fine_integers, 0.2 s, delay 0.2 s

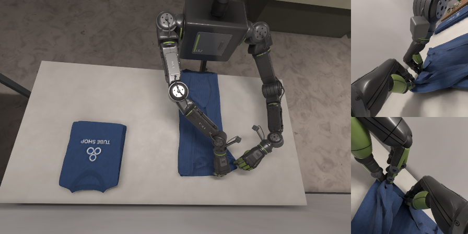R 683 106 831, 23 6 -97, 94 25 24, 0, tips 14 39 125, 21 50 126, 4 50 126, -12 47 122, -28 49 109. L 645 184 871, 30 -37 -88, -55 69 -48, 0, tips 15 -37 126, 21 -51 126, 4 -48 126, -13 -47 122, -28 -49 109. Base. Camera 684 -230 1740, -31 9 -95, -1 100 10
68333,10553,83069,18092,23654,2893,0,1429,3942,12524,2141,4991,12554,394,4951,12569,-1207,4698,12170,-2775,4896,10948,64456,18441,87078,-9626,27310,-6909,0,1491,-3701,12554,2099,-5140,12596,379,-4757,12592,-1258,-4715,12186,-2795,-4893,10937,0,0,0

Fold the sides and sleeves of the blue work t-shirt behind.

69374,10843,83070,17739,23184,3870,0,1566,5170,12111,2043,4295,12290,383,4595,12357,-1206,4770,12168,-2758,4941,10946,64457,18422,87079,-9626,27309,-6903,0,1584,-4996,12169,2018,-4322,12317,468,-4398,12412,-1256,-4764,12182,-2785,-4889,10937,-10,-1,-1
